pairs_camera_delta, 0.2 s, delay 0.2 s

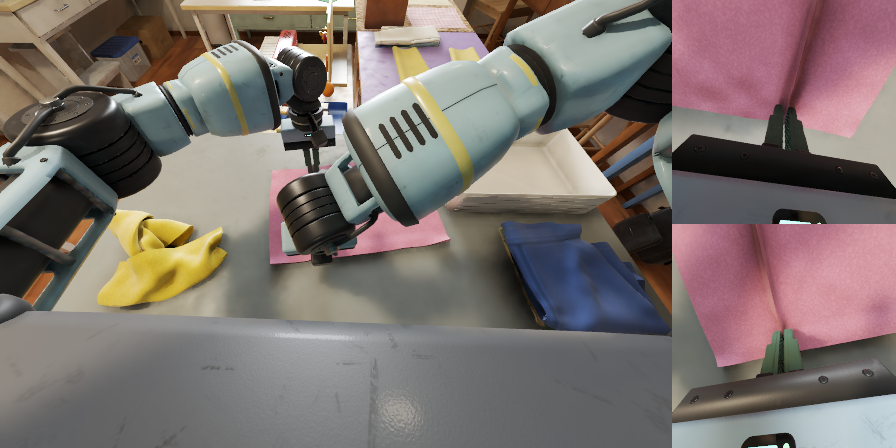R -30 45 450, -4 26 96, 99 -11 7, 4. L -57 -139 561, 2 59 81, -99 11 -6, 5. Base. Camera 428, 0 -51 -86

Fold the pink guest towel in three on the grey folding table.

R: position x=+5 y=-7 z=-11 rotation rx=-0.4 ry=+0.4 rz=+0.1 grip=-4 | L: position x=+6 y=-7 z=-9 rotation rx=-0.1 ry=+0.1 rz=+0.0 grip=+1 | base forward=+0 left=+0 turn_left=+0.0
